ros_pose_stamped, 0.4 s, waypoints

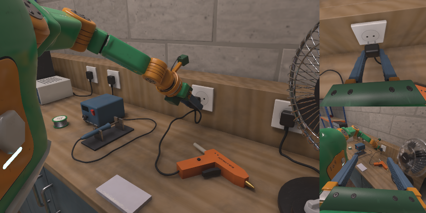R 278 -65 404, -2 98 -20, 100 2 -3, 80. L 388 556 104, 56 52 -65, 68 -73 1, 35. Camera 233 -115 381, 6 92 -38, 100 -8 -5
right_pose: {position: {x: 0.2781, y: -0.0653, z: 0.4043}, orientation: {x: -0.550, y: -0.548, z: -0.435, w: 0.457}}
right_gripper: {position: 0.0800}
left_pose: {position: {x: 0.3877, y: 0.5559, z: 0.1039}, orientation: {x: -0.843, y: -0.336, z: -0.392, w: 0.151}}
left_gripper: {position: 0.0350}

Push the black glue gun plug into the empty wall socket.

right_pose: {position: {x: 0.2784, y: -0.0649, z: 0.4042}, orientation: {x: -0.549, y: -0.548, z: -0.435, w: 0.457}}
left_pose: {position: {x: 0.3935, y: 0.5642, z: 0.1040}, orientation: {x: -0.841, y: -0.339, z: -0.391, w: 0.160}}
left_gripper: {position: 0.0000}
